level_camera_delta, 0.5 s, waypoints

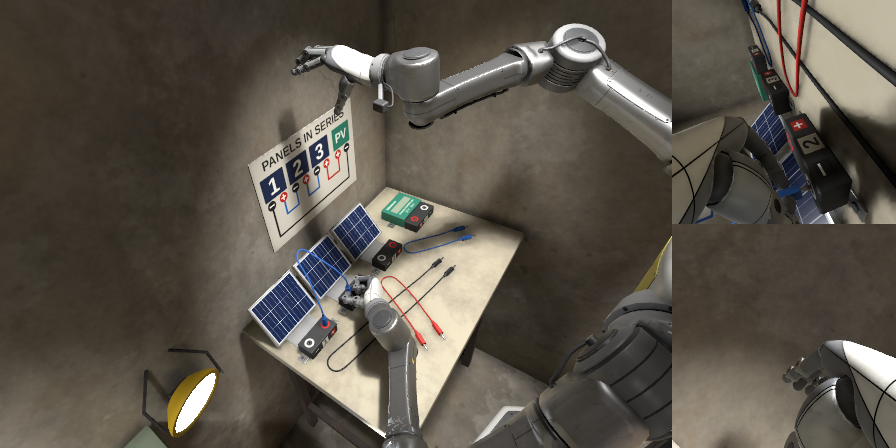R -72 320 807, -60 66 45, -61 -74 28, 104, tips 9 -10 133, 25 112 135, 7 113 135, -11 113 131. L -51 853 673, -78 38 49, -53 0 -85, 0, tips 18 -40 123, 19 -62 124, 7 -49 68, -11 -47 60. Base. Camera 915, -7 66 75, 99 10 0

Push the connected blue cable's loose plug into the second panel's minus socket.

R500500500500500500500t500500500i500500500r500500500 L500505499500500499500t505463476i508533474m500500501r500500500 B500500500
